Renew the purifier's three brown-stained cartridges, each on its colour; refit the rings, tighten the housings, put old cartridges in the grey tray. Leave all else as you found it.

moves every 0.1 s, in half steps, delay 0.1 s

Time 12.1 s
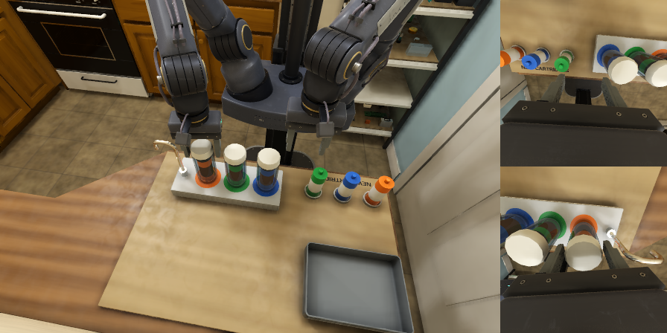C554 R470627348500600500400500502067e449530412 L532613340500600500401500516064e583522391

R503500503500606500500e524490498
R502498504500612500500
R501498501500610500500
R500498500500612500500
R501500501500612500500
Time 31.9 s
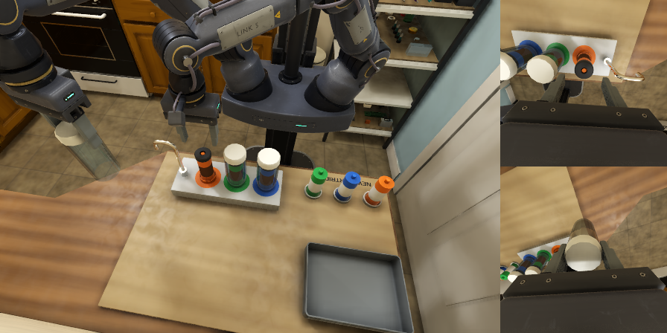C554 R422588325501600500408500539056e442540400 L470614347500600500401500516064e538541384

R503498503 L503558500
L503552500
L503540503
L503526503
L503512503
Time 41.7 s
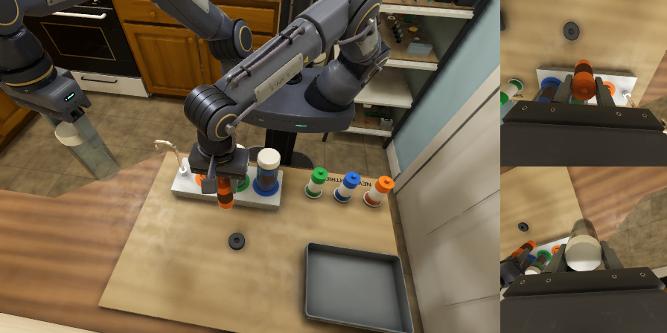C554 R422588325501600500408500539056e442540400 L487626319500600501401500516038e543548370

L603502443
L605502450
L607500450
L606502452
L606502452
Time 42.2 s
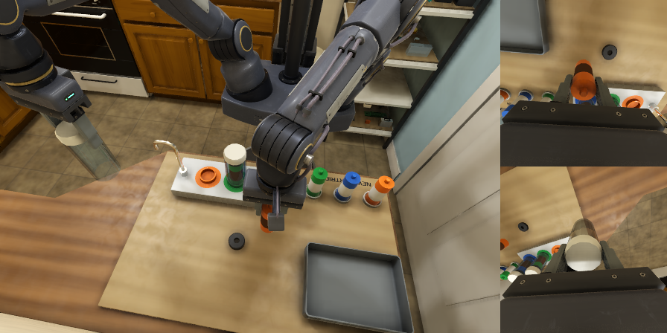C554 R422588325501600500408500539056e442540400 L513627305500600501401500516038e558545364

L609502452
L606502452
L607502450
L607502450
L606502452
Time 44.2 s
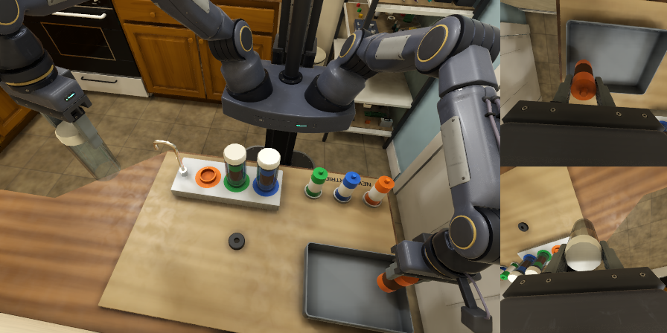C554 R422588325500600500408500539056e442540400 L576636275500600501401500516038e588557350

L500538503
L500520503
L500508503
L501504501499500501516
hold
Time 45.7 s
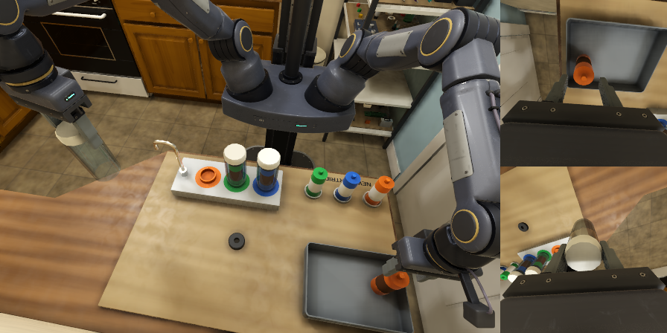C554 R422588325500600500408500539056e442540400 L577631276499600500401499516054e588555352

L519466579501498499506
L523488596
R501498501499500501500 L524502603500500500500
L524508605
L523508607
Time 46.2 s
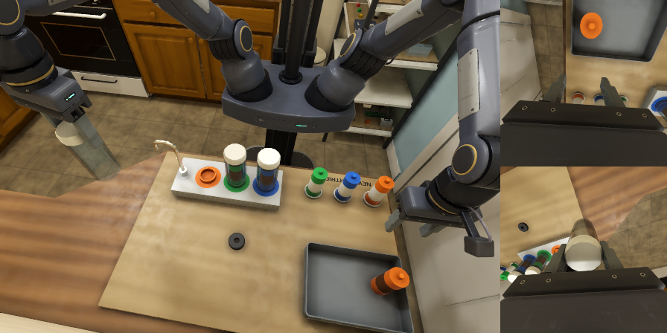C554 R422588325500600500408500538056e442540401 L582625298500600499401500515060e595537368

L524510605
L524510608
L524510605
L521508591
L515506572
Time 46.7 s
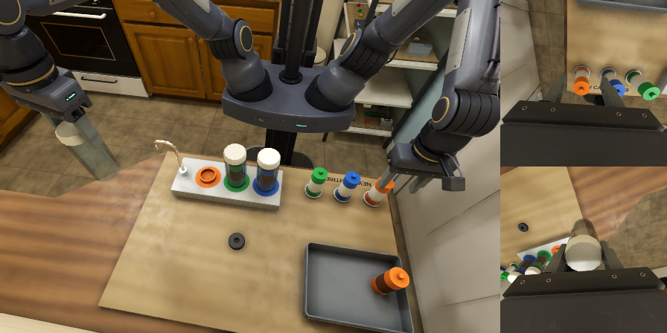C554 R422588325500600500408500539056e442540401 L587628325500600499401500516060e603526387

L511504546
L505502524
hold
hold
hold
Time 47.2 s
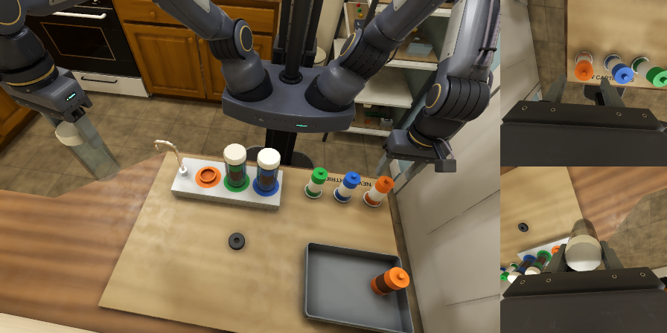C554 R422588325500600500408500539056e442540400 L589629333500600500401500516060e606524395

R502496504
hold
hold
hold
L499522501
L497548500
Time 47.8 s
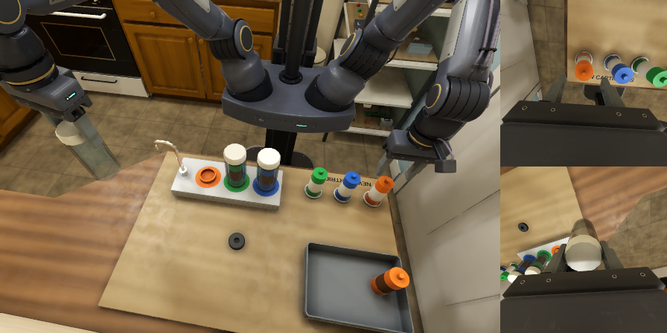C554 R422588325500600500408500539056e442540401 L589629333500600500401500516060e606524395

L500564500
L501560501
L501546501
L500530503
L500514503
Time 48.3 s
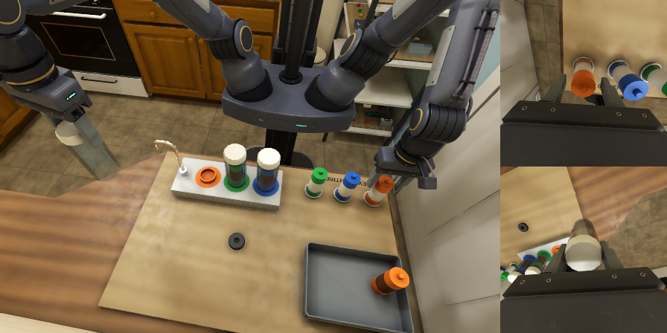C554 R422588325500600500408500539056e442540401 L589643333500600500401500516060e603527385

hold
L501498501
L501498501500500500460
L501498501500500500460
L501498501500500500460
L501498501500500500460
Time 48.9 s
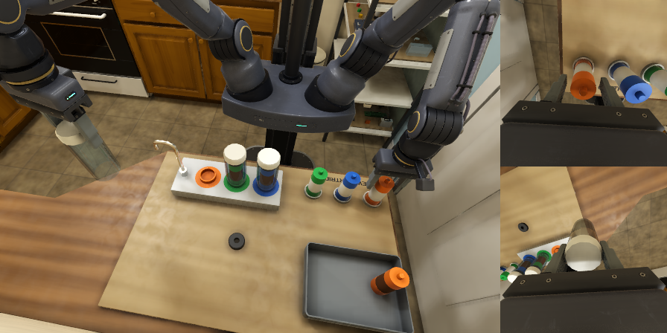C554 R422588325500600500408500539056e442540401 L589645333500600500401500516050e603528384

L499498501500500500460
L499500501500500500490
L501494501500500500490
L501474501500500500490
L500452497
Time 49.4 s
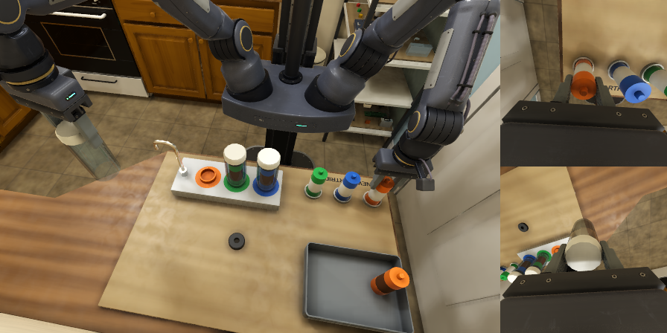C554 R422588325500600500408500539056e442540401 L589644333500600500401500516038e603528384

L492450482
L485460458
L474478429
L462490409
L444496411
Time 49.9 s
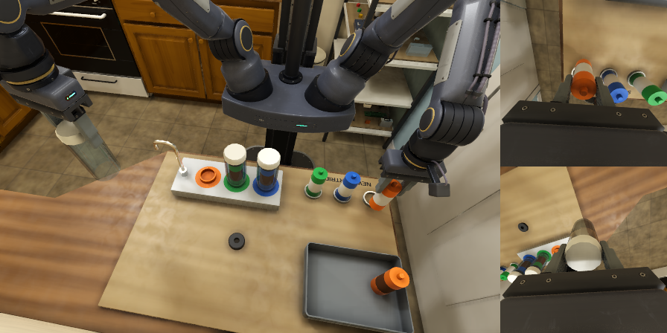C554 R422588325500600500408500539056e442540401 L585634322500600501401500516038e602527384

L424496423
L407494453
L395492475
L390492498
L390494512
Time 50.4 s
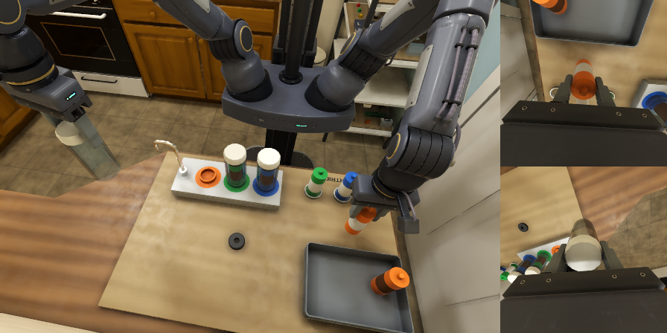C554 R422588325500600500408500538056e442540401 L562633307500600500401500516038e589534370

L390494520
L389492522
L389492522
L390492520
L390492520
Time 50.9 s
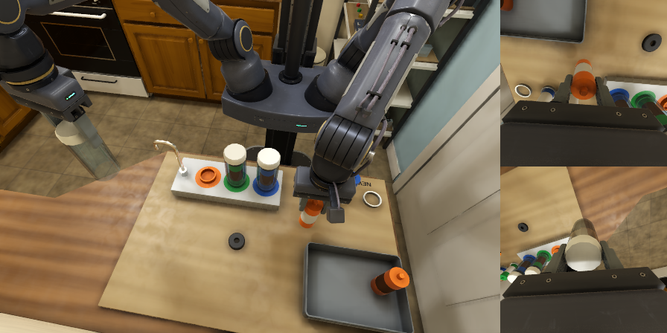C554 R422588325500600500408500539056e442540401 L533632312500600500401500516038e575536369

L389492522
L392492519
L390492520
L390494520
L389494522
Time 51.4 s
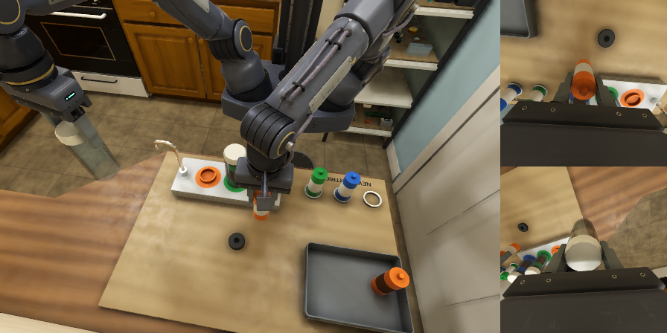C554 R422588325500600500408500539056e442540401 L504630316500600501401500516038e557542368

L392492527
L398492536
L408494554
L420494573
L440494592
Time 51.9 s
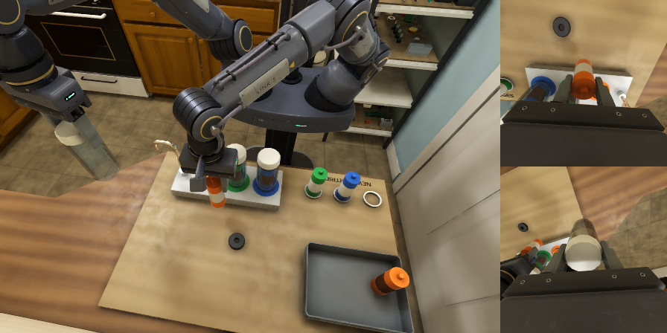C554 R422588325500600500408500539056e442540401 L477629326500600500401500516038e539551371

L463496597
L481496590
L495496567
L501498540
hold
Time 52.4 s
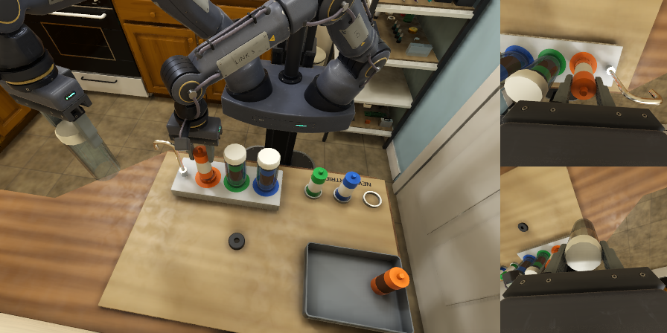C554 R422588325500600500408500539056e442540401 L469628347500600500401500516038e535546381

L503498503
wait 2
R503498503
L503504503
L503518503
L504526504
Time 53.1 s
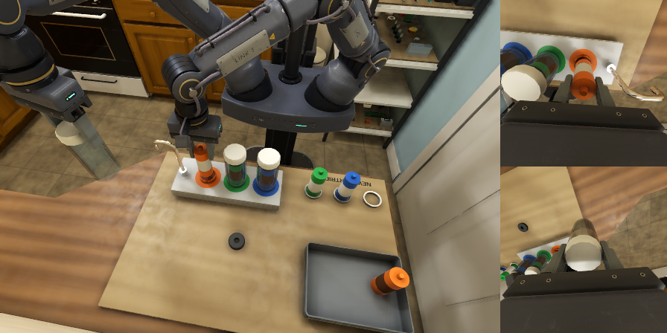C554 R422588325500600500408500538056e442540401 L469629347500600500401500516038e535545382

L503524503
L503518503
L501516501
L501512501
hold
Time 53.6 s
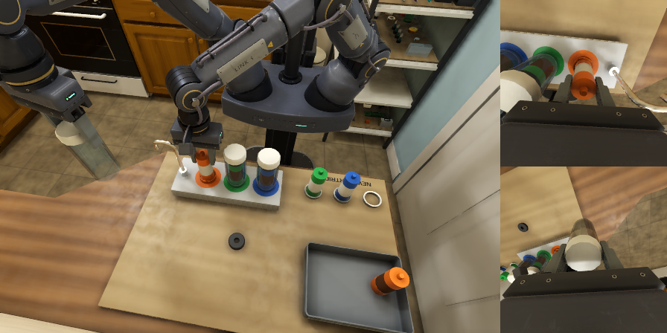C554 R422588325500600500408500539056e442540401 L469635348500600500401500516038e534547381

hold
L503500503499500501518
hold
L501500501500500500500
hold
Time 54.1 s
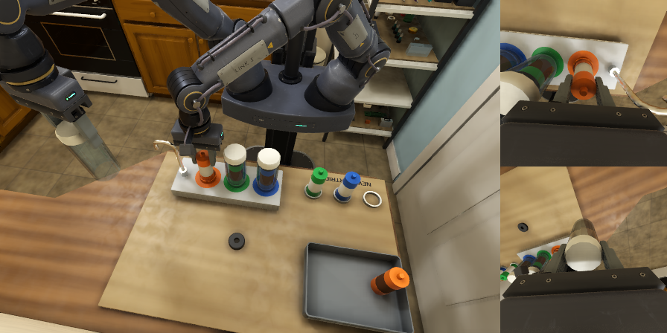C554 R422588325500600500408500539056e442540401 L469636348500600500401500516038e534547381

hold
hold
L503492503
L503476503
L503454500
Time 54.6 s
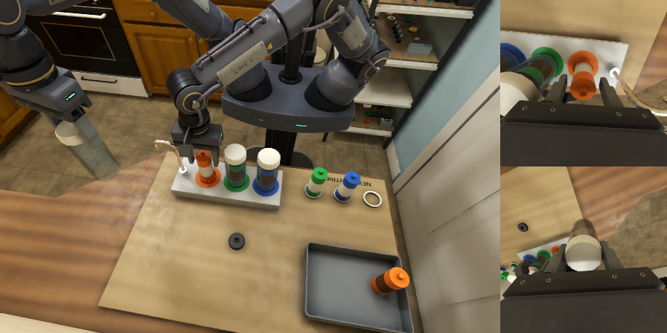C554 R422588325500600500408500539056e442540401 L469636348500600500401500516056e534547381

L503426491
L504412479
L507426452
L513458427500500500508
L523504412
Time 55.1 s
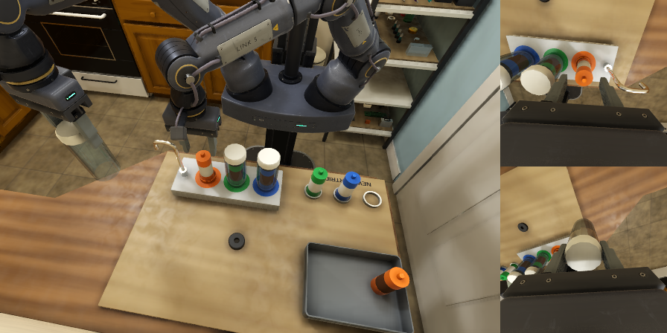C554 R422588325500600500408500539056e442540401 L469619343500600500401500516056e537544381

L530532407
L540556414
L545566427
L548574432
L549576436
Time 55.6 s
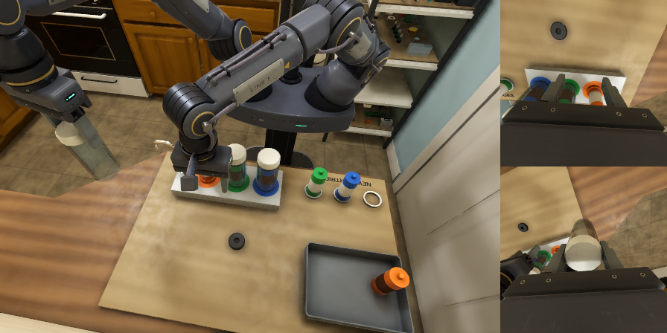C554 R422588325500600500408500538056e442540401 L477627320500600500401500516064e537555369

L551578438
L551578441
L540562452
L530546465
L516522483
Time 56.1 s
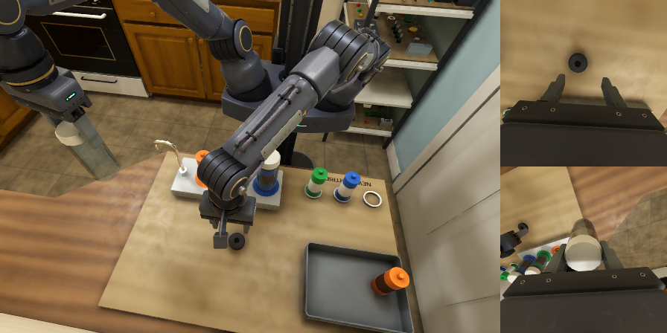C554 R422588325500600500408500539056e442540401 L489647304500600500401500516064e541565359

hold
hold
hold
hold
L503518503
L503536503
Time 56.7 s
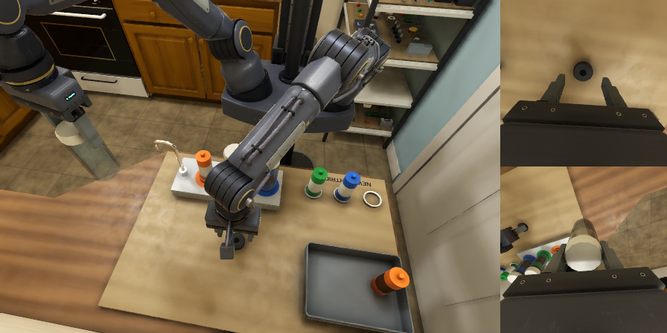C554 R422588325500600500408500539056e442540401 L491650302500600500401500516064e542567358

L503546503
L501540501
L503532503
L503520503
L503510503
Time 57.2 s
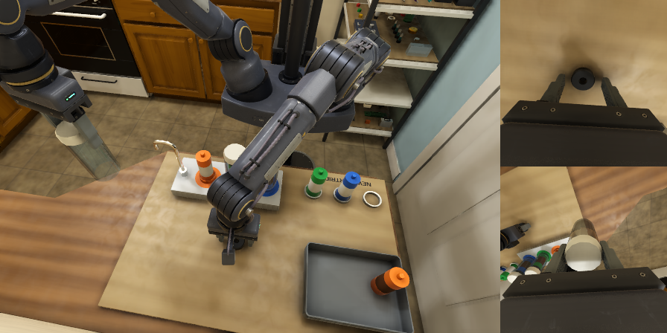C554 R422588325500600500408500539056e442540401 L491660302500600500401500516064e540572356

hold
hold
L501498501500500500460
L501498501500500500460
L501498501500500500460
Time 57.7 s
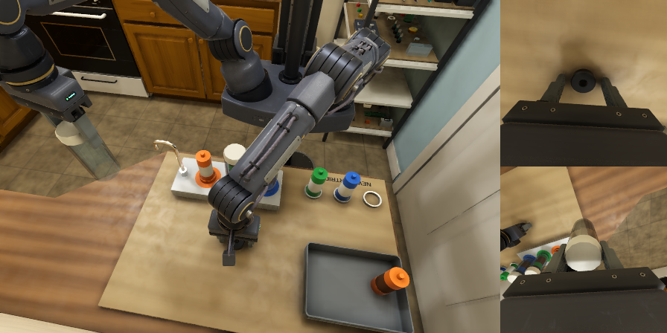C554 R422588325500600500408500539056e442540401 L491662302500600500401500516064e540572356

L501496501500500500460
L501498501500500500460
L503498503499500501490
L503494503499500501490
L504472501500500500490
